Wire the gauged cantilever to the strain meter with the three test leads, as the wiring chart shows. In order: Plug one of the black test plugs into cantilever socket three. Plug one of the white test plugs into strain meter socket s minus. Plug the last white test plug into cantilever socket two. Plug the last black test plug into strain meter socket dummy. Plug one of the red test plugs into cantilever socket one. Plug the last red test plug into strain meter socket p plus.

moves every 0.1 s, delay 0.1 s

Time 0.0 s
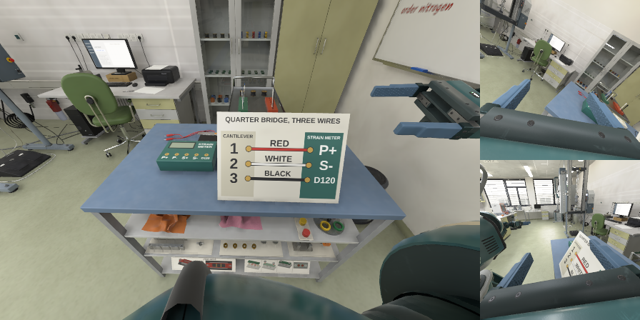C540 R572526321402507519518480596110e618581263 L373556273466508594588469535110e429605182 E486540

hold
R500494500
R500484500500500500460
R500476500500500500460
R500473500500500500460
R500476500500500500460
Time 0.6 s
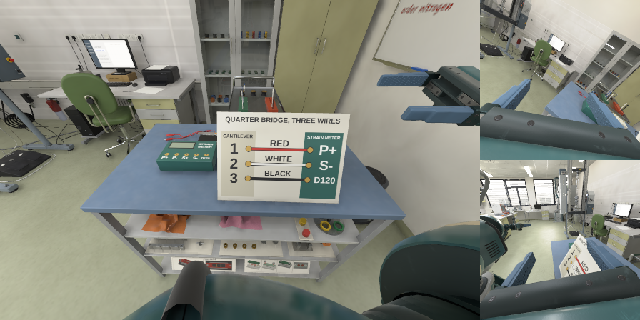C540 R572519321402507519517480596096e620577265 L373557273466508594588469535110e429605182 E486540

R500482500500500500460
R500488500500500500460
R500492500500500500460
R500496500500500501468
hold
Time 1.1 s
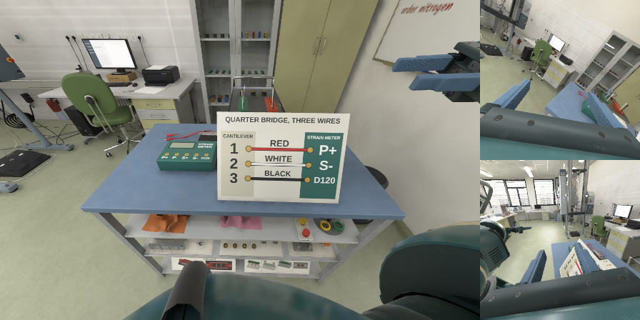C540 R572511321402508519517480596051e624570268 L373557273466508594588469535110e429605182 E486540

hold
hold
hold
B499498503
B497494510
B493488520
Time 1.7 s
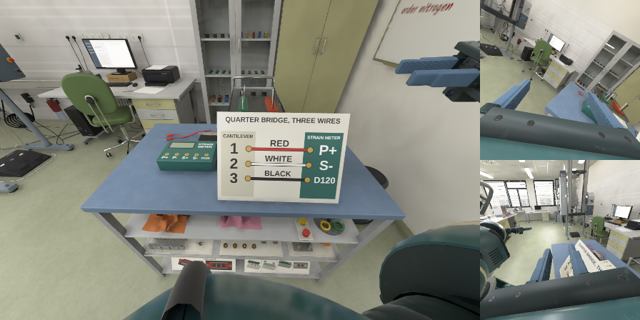C540 R572511321402507519517480596032e624570268 L373557273466508594588469535110e429605182 E486540

B489482530
B486477539
B484472547
B483468553
B481465558
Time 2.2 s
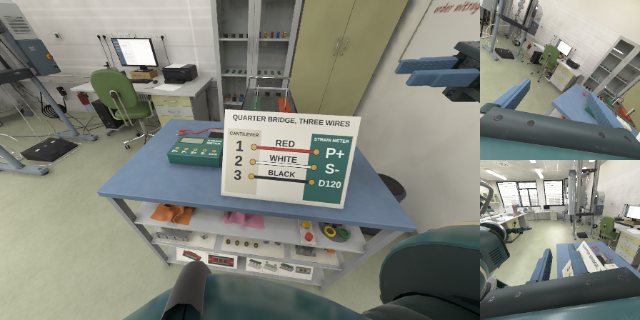C540 R572511321402507519517480596032e624570268 L373557273466507594588469534110e429605182 E486540

B480463561
B480462563
B480462563
B481464561
B481466557
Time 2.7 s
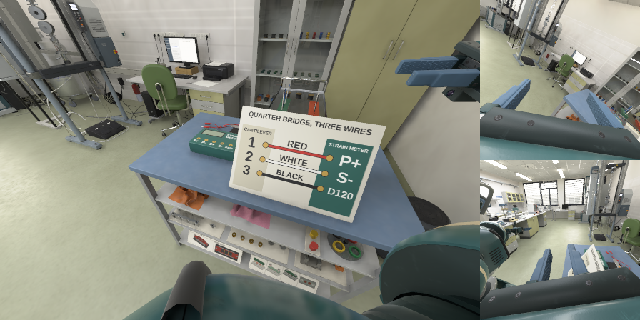C540 R572511321402507519517480596032e623570268 L373556273466507594588469534110e429605182 E486540

B483469552
B485473546
B488478538
B490483528
B493489519
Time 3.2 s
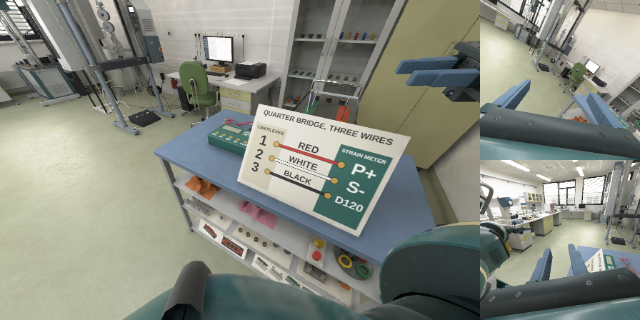C540 R572511321402507519517480596032e623570268 L373556273466507594589469534110e428605182 E486540

B497495509
B498498504
B494497505
B488494511
B482490517
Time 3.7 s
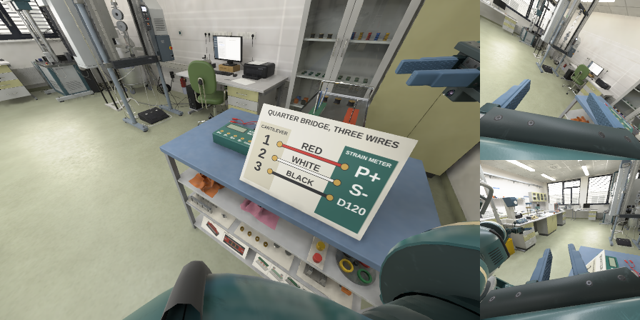C540 R572511320402507519517480596032e624570267 L373557273466508594588469535110e429605182 E486540

B477487522
B473484527
B468481532
B464479537
B459476541
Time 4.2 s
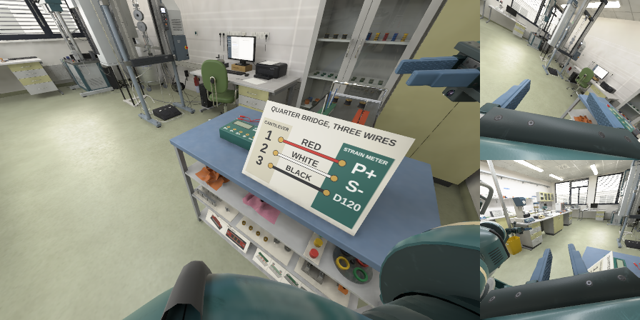C540 R572511321402507519517480596032e624570268 L373557273466508594588469534110e429605182 E486540

B455474544
B452471548
B449469552
B446467555
B443466558
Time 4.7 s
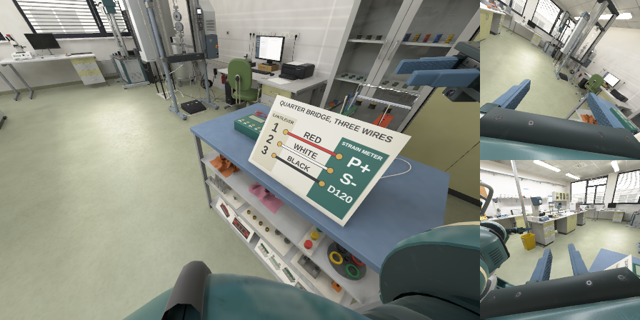C540 R572511321402507519517480596032e624570268 L373557273466508594588469534110e429605182 E486540

B441464560
B439462562
B437461563
B436461564
B436461565
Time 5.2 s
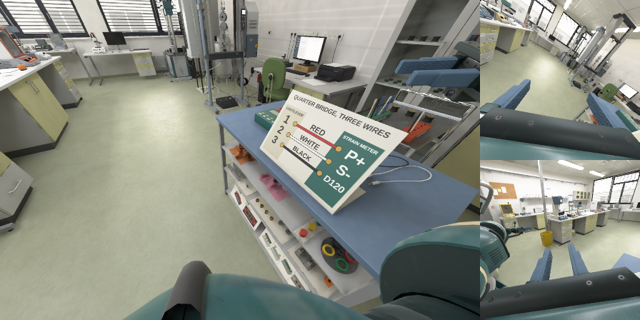C540 R572511321402507519517480596032e624570268 L373557273466507594588469534110e429605182 E486540

B436460565
B437460565
B437461564
B438462563
B439463562
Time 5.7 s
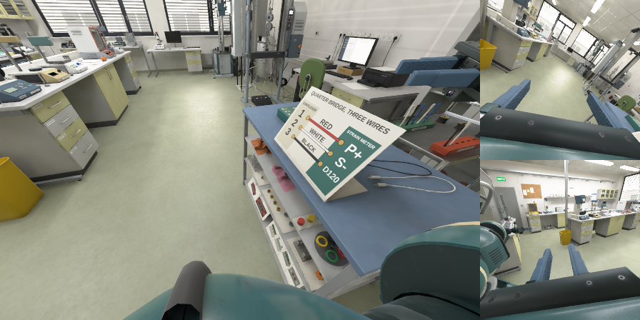C540 R572511321402507519517480596032e623570268 L373556273466507594589469534110e429605182 E486540

B441464560
B443466557
B446467554
B449469551
B453472548
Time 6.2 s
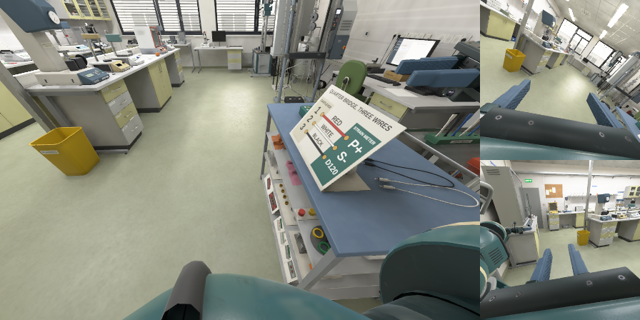C540 R572511321402507519517480596032e624570268 L373556273466507594588469534110e429605182 E486540

B457474544
B460477540
B464479536
B469482531
B474485526
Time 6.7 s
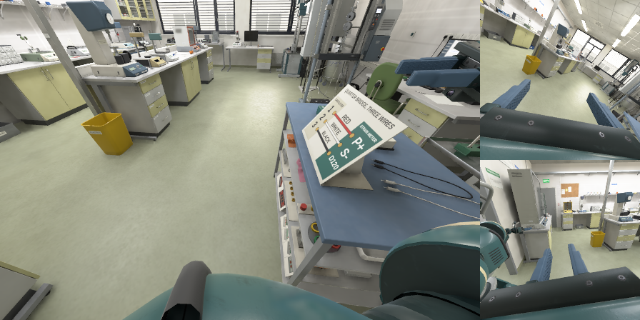C540 R572511321402507519517480596032e623570268 L373556273466507594589469534110e428605182 E486540

B479488521
B484491516
B489494511
B494497506
B498498503
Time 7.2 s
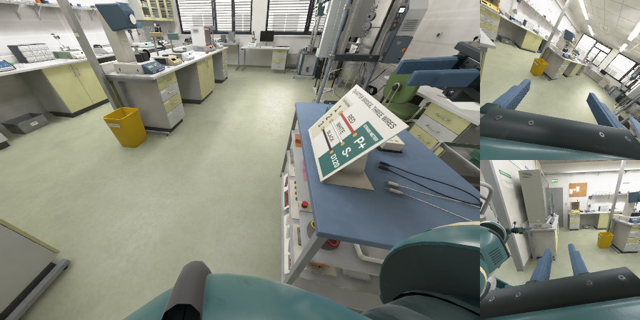C540 R572511321402507519517480596032e623570268 L373556273466507594588469534110e428605182 E486540

B498495504
B495489509
B492482514
B490476517
B489472520
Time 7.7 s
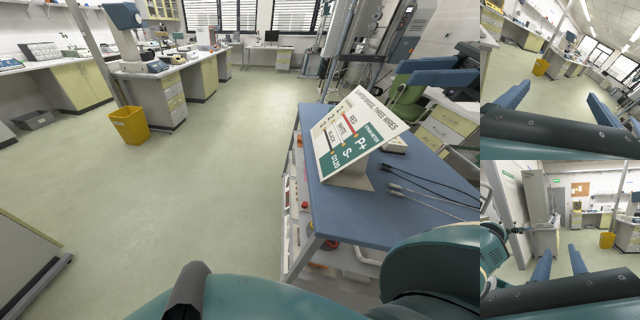C540 R572511321402507519517480596032e624570268 L373557273466508594588469534110e429605182 E486540

B487469524
B486466527
B486464528
B486463528
B485463528
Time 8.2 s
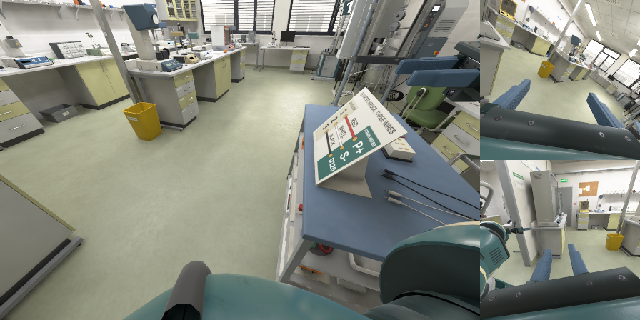C540 R572511321402507519517480596032e624570268 L373556273466507594588469534110e429605182 E486540

B485464527
B487466525
B488469523
B489473520
B491478517
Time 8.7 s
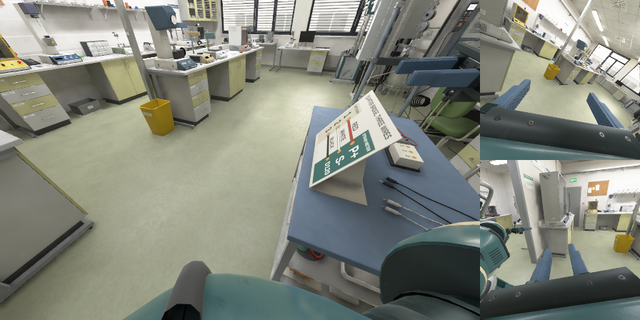C540 R572511321402507519517480596032e623570268 L373556273466507594588469535110e429605182 E486540

B494484513
B496490509
B498495504
hold
hold
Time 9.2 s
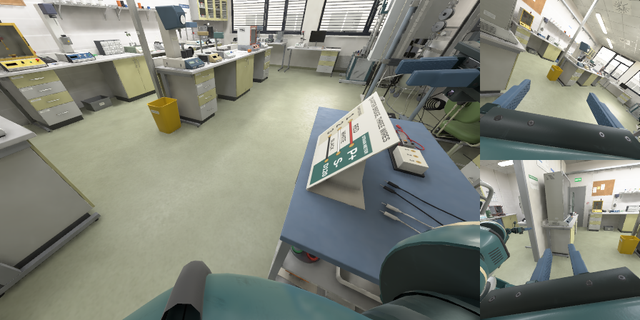C540 R572511321402507519517480596032e623570268 L373556273466507594588469535110e429605182 E486540

hold
hold
hold
E495499
E474494
E442486
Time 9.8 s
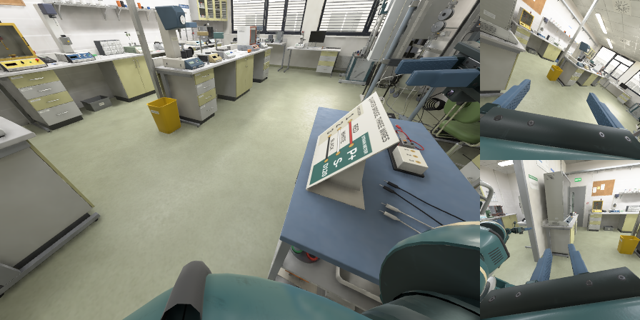C540 R571511321402507519517480597032e623570268 L372557273466508594588469535110e429605182 E486540

E408477
E383471
E374469
E382471
E408477
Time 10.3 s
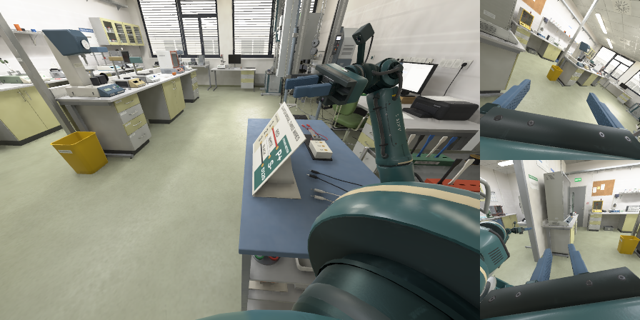C534 R522514340404507474473480594032e592573316 L365559209428508569564469570110e456607152 E460534

E444486
hold
hold
hold
hold
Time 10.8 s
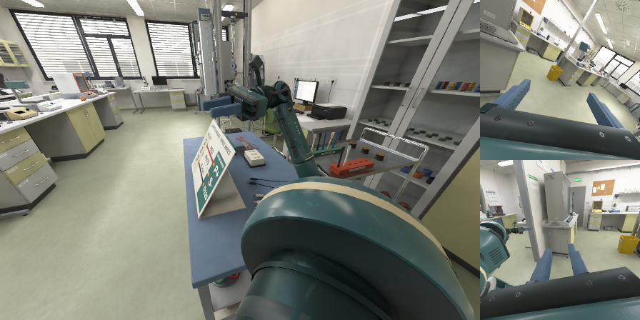C529 R485516340417507444444480581032e559575339 L377561166410508543538469587110e481609141 E441529

hold
hold
R506500491500503499500
R512500483500507498500
R517504482500512497500
R520509487499516496500
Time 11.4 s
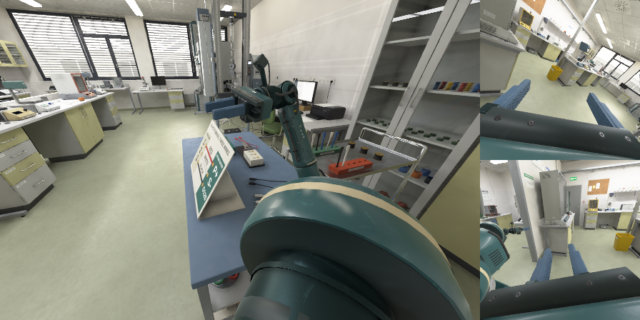C529 R488516335414508450450481584032e559578337 L377561165410508542538469587110e481609141 E441529

R523516496499517494500
R525523505499517493500
R527530514499516492500
R529535521500515491500
R529538526500514491500e509516478
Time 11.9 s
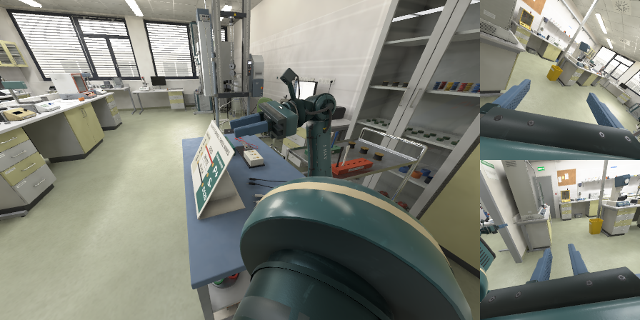C529 R501528337404518479476487596032e562589328 L377561165410508542538469587110e481609141 E441529

R527539529499512491500e521510473
R525540530499510490500e532502469
R525540531499510490500e535496469
R524540532499509490500e527496475
R523539533499509491500e523493479
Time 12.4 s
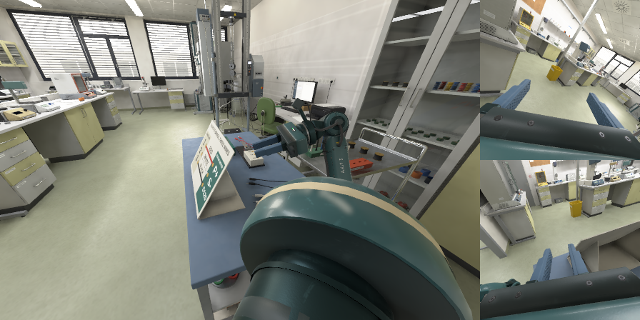C529 R515549352406534498495491600032e573593313 L377561165410508542538469587110e481609141 E441529

R521539533498508491500e517493485
R520540534498507490500e510494492
R518540535498507490500
R517540536498506490500
R515539536498506490500
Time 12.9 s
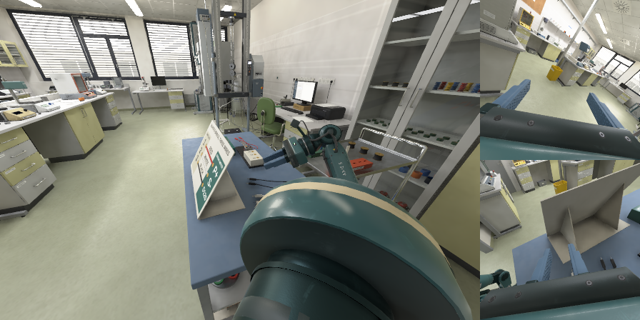C529 R526571370414550508507495600032e581590307 L377562165410507542538469587110e481610141 E441529

R513539537498506490500
R510539538497505490500
R508538539497504490500
R506537540497504490500
R504536539497504492500
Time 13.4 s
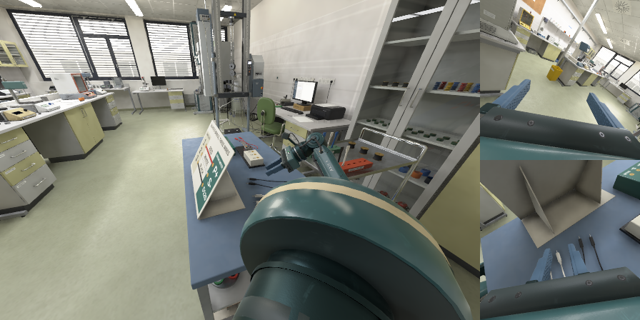C529 R532591390425565512514499599032e581585313 L377562165410508542538469587110e481610141 E441529

R502532535498503494500
R500527529
R497521521500501498500
R496515515
R497509509
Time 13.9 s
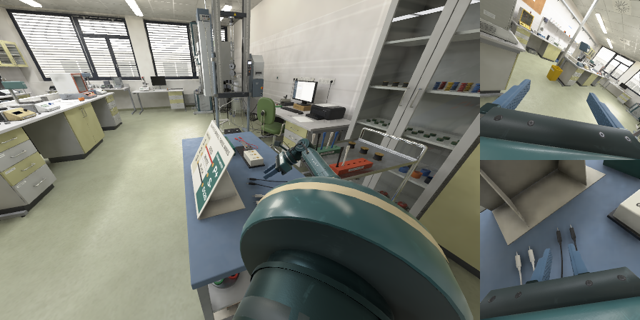C529 R533606405430571512517501599032e576579324 L377562165410508542538469587110e481610141 E441529

R498505504
R498502501
hold
hold
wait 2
R490504499
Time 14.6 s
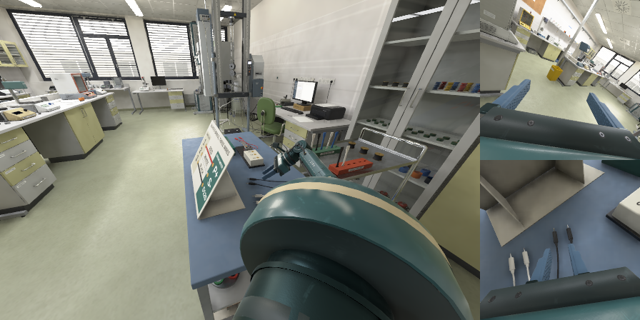C529 R532608407431571512518500598032e575579325 L377562165410508542538469587110e481610141 E441529

R481508499
R476512498500499500500
R477515498
R481517499
R487517500
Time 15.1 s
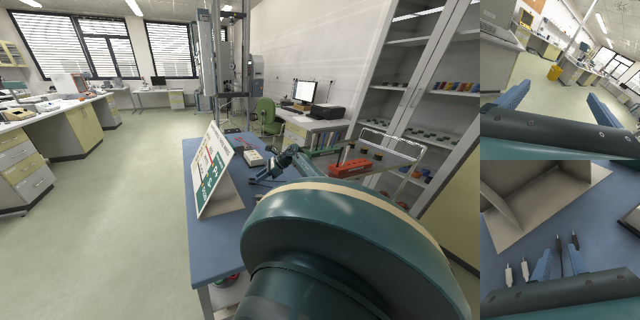C529 R523613406431571512517500599032e573581326 L377562165410508542538469587110e481610141 E441529

R493514500
R496510500
R498506500
R499504500
hold
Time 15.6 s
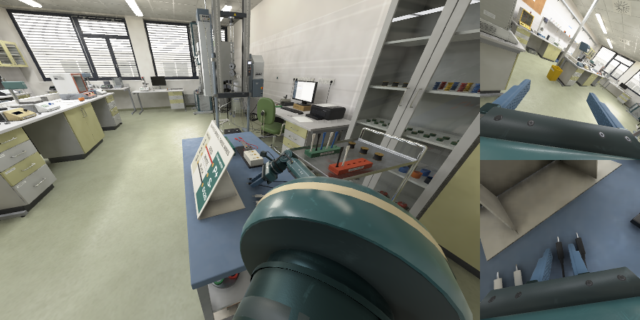C529 R519619406430571512517500599032e571583326 L377562165410507542538469587110e481610141 E441529

hold
R499504500500500500468
hold
hold
hold
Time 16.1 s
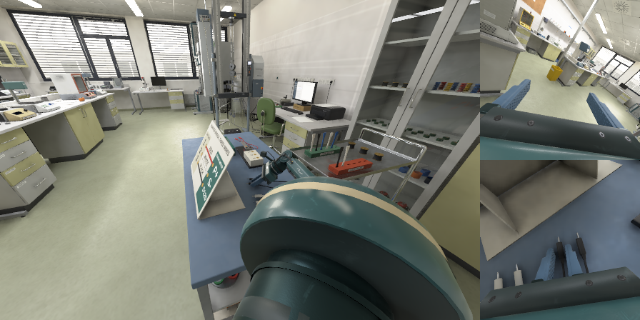C529 R519619406430571512517500599017e571583326 L377562165410507542538469587110e481610141 E441529

hold
hold
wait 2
R500495500
R500484500
R501469501501499499500
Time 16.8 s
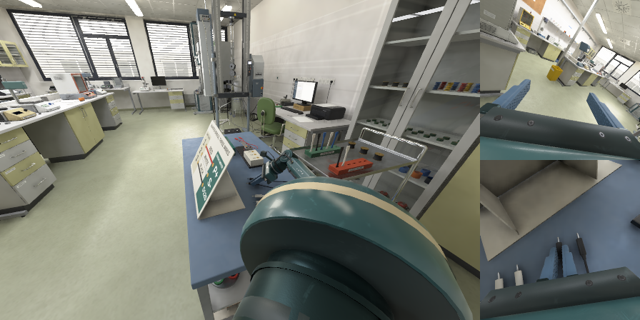C529 R519618406430571512517500599010e571583325 L377562165410508542538469587110e481609140 E441529

R503461501502497497500
R504458503504494493500
R506459504507491489500
R507462504509490486500
R507466504509490486500
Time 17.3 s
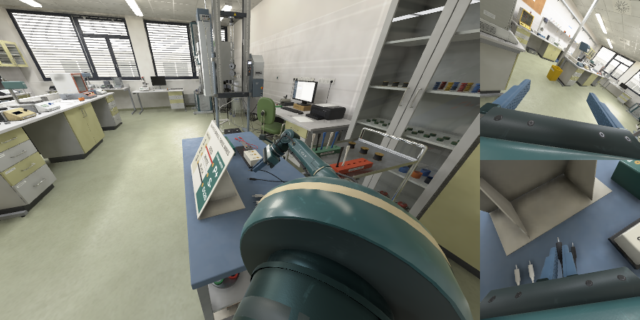C529 R521597407438578512507490599010e574574330 L377562165410507542538469587110e481610141 E441529

R508467504509490486500
R508467504509490485500
R507467504509490485500
R507468504509490486500
R507469504510490486500
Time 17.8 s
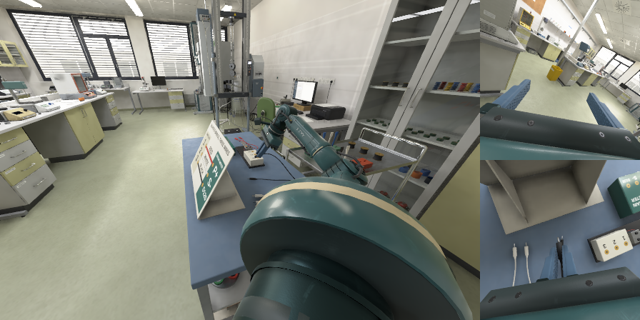C529 R525580409458590516484475596010e574561335 L377562165410507542538469587110e481610141 E441529

R507470504510490486500
R507471503510490486500
R506472503510491486500
R506473503511491485500
R506473503511491485500
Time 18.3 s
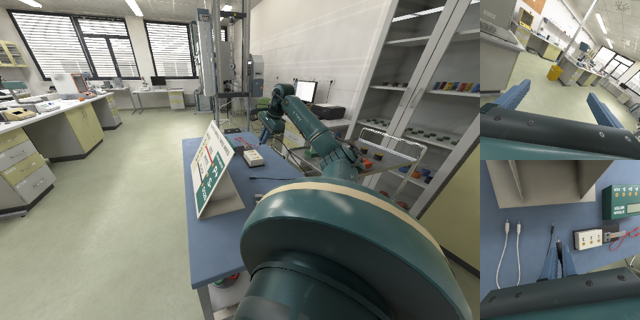C529 R528564411479594527460466585010e571552339 L377562165410507542538469587110e481610141 E441529

R506473502511491486500
R506473502511492486500
R506474502511492486500
R506475502511492486500
R507474503512492486500
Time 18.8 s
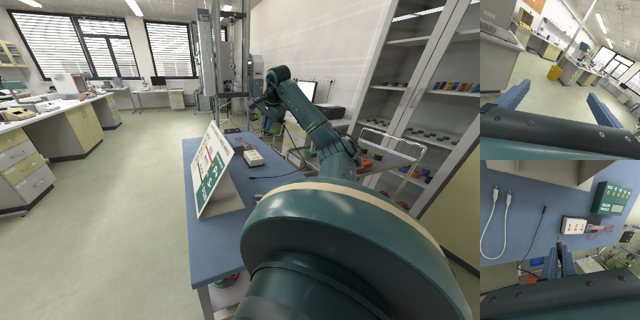C529 R532550412497590544438464569010e569548341 L377562165410508542538469587110e481610141 E441529

R508474502512493486500
R508474502512493486500
R508474502512493486500
R510474503512493485500
R511473503512494486500
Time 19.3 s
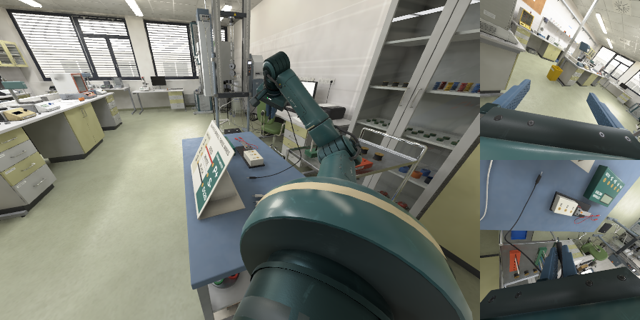C529 R536536413512577563421469552010e569546341 L377562165410508542538469587110e481610141 E441529

R511472503512494486500
R512472503513494486500
R515470504513495485500
R518467506513495486500
R524462511512496490500
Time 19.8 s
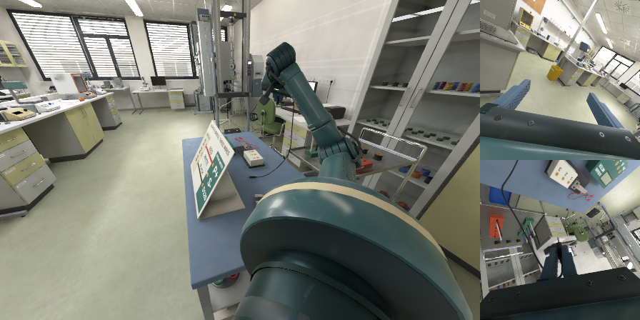C529 R543520415522556580409482538010e570547341 L377562165410508542538469587110e481610141 E441529

R530460517511497494500
R533470526509497497500
R531488534507495498500
R522513538504494498500
R511534537500494497500
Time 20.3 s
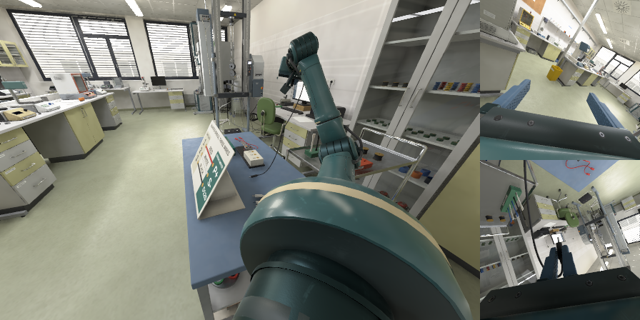C529 R559507428519540589405485527010e569547341 L377562165410507542538469587110e481610141 E441529

R502547533497494497500
R496551529496494497500e507511494
R492554525494493497500
R489556521491492498500
R484557517489491498500
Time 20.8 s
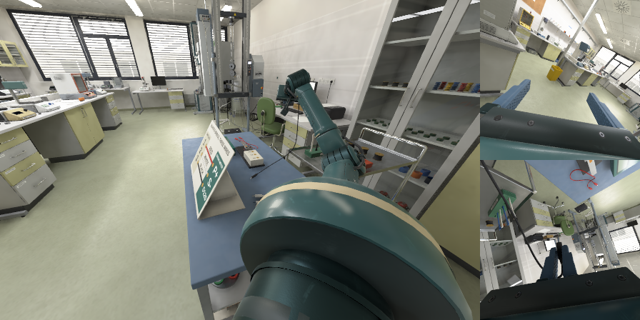C529 R559532444512546588402493517010e572552339 L377562165410507542538469587110e481610141 E441529

R480557514489491497500
R477556512489491497500
R475554510489491498500
R472553508489492499500
R470552507491493499500
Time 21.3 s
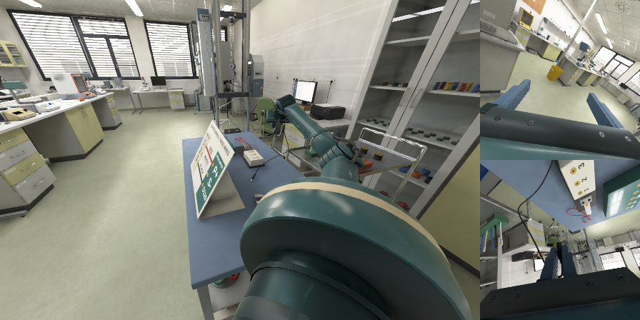C529 R547561451501562579400499502010e571551340 L377562165410508542538469587110e481610141 E441529

R470552507493494500500
R472551506494496500500
R477547504495497500500
R482541503496498500500
R489533501497499501500
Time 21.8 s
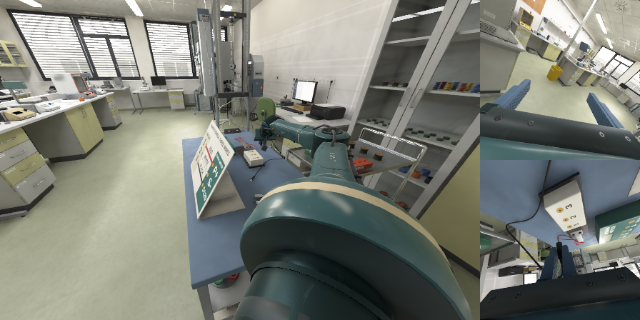C529 R533586455496570572400501494010e563542344 L377562165410508542538469587110e481610141 E441529

R495525500497500501500
R499518500
R500512500
R500507499
R500503499e497495500
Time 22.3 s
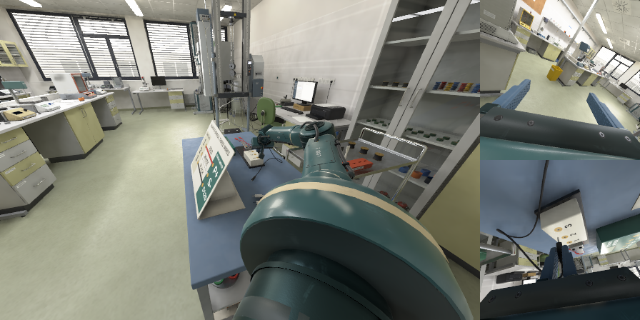C529 R531597455495572570400500493010e556539347 L377562165410508542538469587110e481610141 E441529

R500502500e497495500
hold
hold
R500500500
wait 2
R498500498
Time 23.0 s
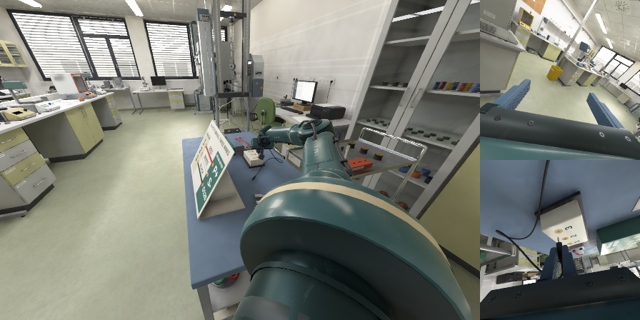C529 R531597455495572570400500493010e555537348 L377561165410508542538469587110e481609141 E441529

R497501496
R498502496
R499503497
R500504499
R500504500
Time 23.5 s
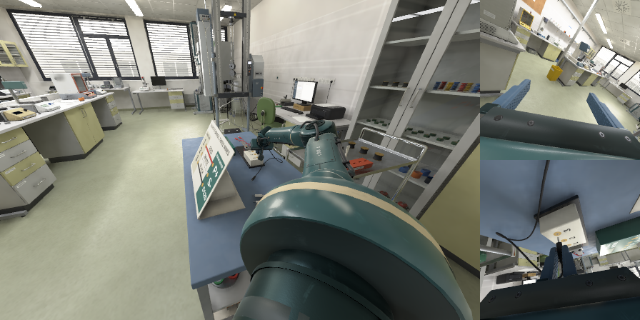C529 R530598454495572570400500493010e557538347 L377561165410507542538469587110e481609141 E441529

R500505500
R500506500
R500507500
R500507499
R500506499
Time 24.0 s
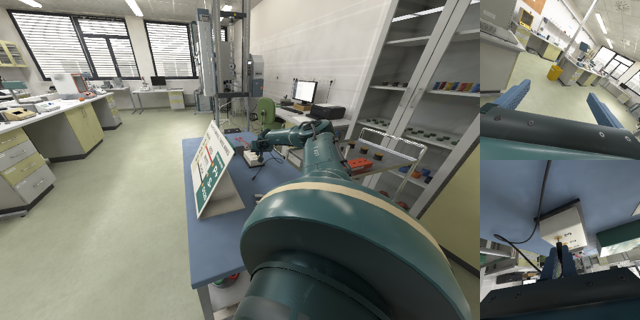C529 R530600454495571570400500493010e556538348 L377561165410507542538469587110e481610141 E441529

hold
hold
hold
R500506499
R500510499500500500500
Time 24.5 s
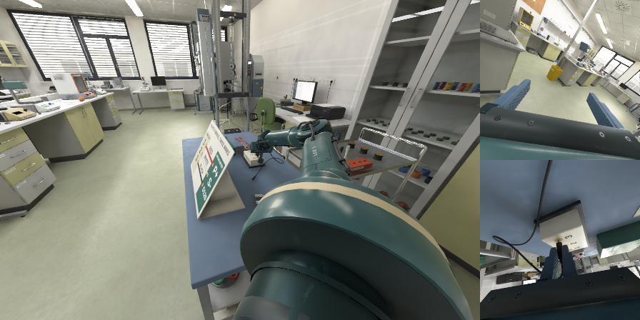C529 R530601454495571570400500493010e555538348 L377562165410507542538469587110e481610141 E441529

R500513499
R500515499
R501516499499500500500e493497502
R501514499
hold
